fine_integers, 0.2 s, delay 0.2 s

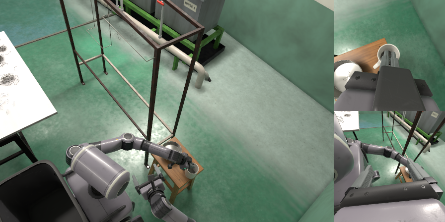R 245 -94 984, 28 83 -48, 96 -19 22, 94. L 614 -117 592, 55 -35 -75, -55 -84 -1, 7. Camera -24 -394 2037, 43 39 -81, 77 -62 11
24543,-9386,98351,-17159,-16027,-12228,9400,61418,-11727,59157,26570,-7923,9983,740

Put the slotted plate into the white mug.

24531,-9374,98358,-17153,-16034,-12232,9400,63082,-12865,55018,26488,-7903,10142,48
